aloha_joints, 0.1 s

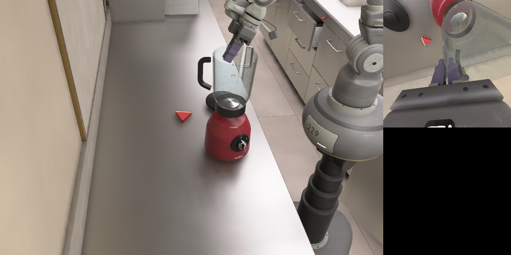R joints 33 5 -3 124 20 27 -24, 416 -235 345, 44 -13 -89, 45 89 9, 11. Torso joints 282. Camera 1054 626 918, -39 -67 -64, -87 50 1
[0.568, 0.087, -0.056, 2.166, 0.354, 0.464, -0.411, 0.12, 0.282]

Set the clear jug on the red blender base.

[0.579, 0.081, -0.052, 2.168, 0.390, 0.470, -0.443, 0.00, 0.282]
